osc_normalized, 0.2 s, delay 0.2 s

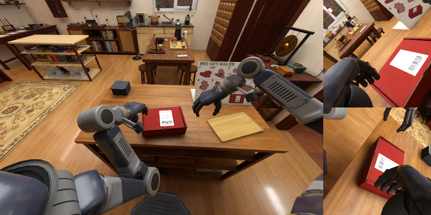R 479 -150 1006, 1 -12 -99, -6 99 -12, 60, tips 15 9 124, 21 84 125, 4 85 125, -12 84 122, -27 87 109. L 416 151 989, 22 -6 -97, -94 25 -22, 60, tips 15 -9 124, 21 -84 126, 4 -84 125, -12 -84 122, -27 -87 109. Base. Camera 114 10 1392, 69 10 -71, 14 -99 0

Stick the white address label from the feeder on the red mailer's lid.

done
